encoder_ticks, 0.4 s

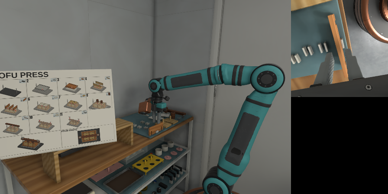R joints -14 -19 123 0 76 -85, 445 95 86, 0 0 -100, -99 -15 0, 23. Base. Camera -340 890 489, 73 -65 -22, -66 -75 1
1891,1832,3445,2049,2911,1086,23,0,0,2048

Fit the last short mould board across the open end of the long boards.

1891,1837,3467,2048,2884,1084,23,0,0,2048
